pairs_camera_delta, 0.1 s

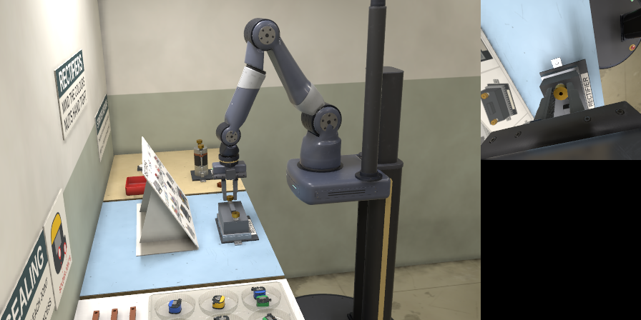R -36 125 1808, 2 95 32, 99 -6 14, 24. Base. Camera 771, -2 -95 -31

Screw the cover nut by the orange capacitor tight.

position x=+1 y=+0 z=-1 rotation rx=+0.3 ry=+25.0 rz=+8.4 grip=-24 | base forward=+0 left=+0 turn_left=+0.0
